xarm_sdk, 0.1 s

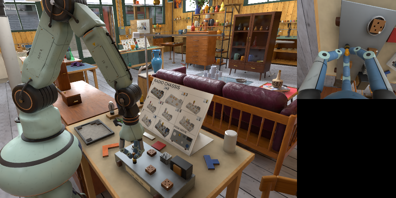R 233 -319 95, 0 1 -100, 95 -31 -1, 9, tips 0 -12 147, 13 7 147, -9 5 146. Base. Camera -58 -817 565, 56 74 -38, 78 -62 -5
arm.set_servo_cartesian([232.7, -318.7, 95.3, -179.7, -0.2, 71.9])
arm.set_gripper_position(53)
arm.move_thumb(0.0, -12.4, 146.6)
arm.move_index(12.9, 7.5, 146.9)
arm.move_middle(-8.7, 4.9, 145.7)
base.move(0.0, 0.0, 0.0)

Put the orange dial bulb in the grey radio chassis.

arm.set_servo_cartesian([231.7, -317.7, 95.3, -179.7, -0.2, 43.9])
arm.set_gripper_position(0)
arm.move_thumb(1.0, -0.5, 140.7)
arm.move_index(-1.4, -5.3, 137.8)
arm.move_middle(-1.7, 0.3, 141.8)
base.move(0.0, -0.1, 0.0)
